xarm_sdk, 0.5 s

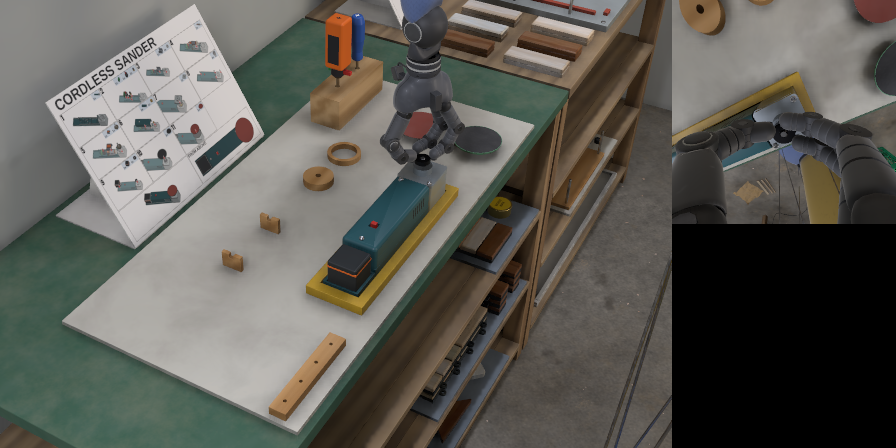R 574 -312 112, -2 3 -100, -76 -65 0, 12, tips 0 -22 160, 15 4 159, -15 21 161. Base. Camera 438 1167 1158, 15 -76 -63, -98 -19 0
arm.set_servo_cartesian([574.5, -311.5, 111.8, -179.9, 2.2, -49.2])
arm.set_gripper_position(65)
arm.move_thumb(0.0, -21.9, 159.5)
arm.move_index(15.2, 3.7, 158.9)
arm.move_middle(-15.2, 20.8, 161.1)
base.move(0.0, 0.0, 0.0)

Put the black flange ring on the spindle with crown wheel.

arm.set_servo_cartesian([574.3, -311.3, 104.7, -179.9, 2.2, -49.2])
arm.set_gripper_position(0)
arm.move_thumb(0.0, -17.5, 157.2)
arm.move_index(15.2, 3.6, 158.8)
arm.move_middle(-15.2, 14.0, 157.5)
